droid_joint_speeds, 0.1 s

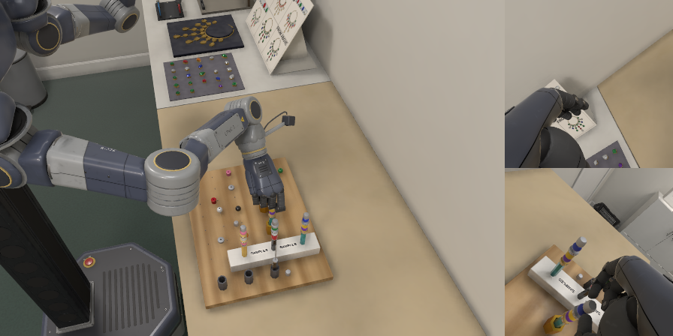R joints 20 85 -104 69 60 -100 133, 570 -214 146, 4 -3 -100, 15 -99 4, 12, tips 18 28 107, 18 65 108, 7 44 66, -10 42 58, -22 41 53. L joints 47 77 -27 93 52 -116 13, 505 339 417, 0 0 -100, -100 0 0, 96, tips 15 12 123, 21 -106 124, 4 -106 125, -13 -107 122, -28 -104 102. Torso joints 626. Base. Camera 390 -814 974, 15 65 -74, 97 -23 -1

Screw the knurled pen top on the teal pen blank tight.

[0.69, 0.28, -0.32, 1.04, -0.52, 1.19, -1.18, 0.87, 0.000, 0.000, 0.000, 0.000, 0.000, 0.000, 0.000, -0.004, 0.020, 0.000, 0.000, 0.000, 0.004, -0.007, 0.012, -0.01, 0.02, 0.01, -0.02, 0.01, -0.01, 0.00, 0.00, 0.000, 0.000, 0.000, 0.000, 0.000, 0.000, 0.000, 0.000, 0.000, 0.000, 0.000, 0.000, 0.000, 0.000, 0.000, -0.008, 0.000, 0.000, 0.00]
